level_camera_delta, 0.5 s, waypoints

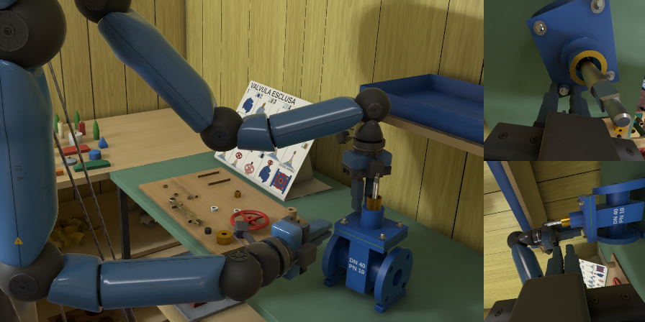R 161 496 920, 69 0 72, 0 100 0, 7. L 280 534 1111, 1 100 -4, -96 0 -29, 21. Base. Camera 1497, 1 37 93, 100 -2 0

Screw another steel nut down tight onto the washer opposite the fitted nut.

R500500500500500500502 L427495568500471488500 B500500500
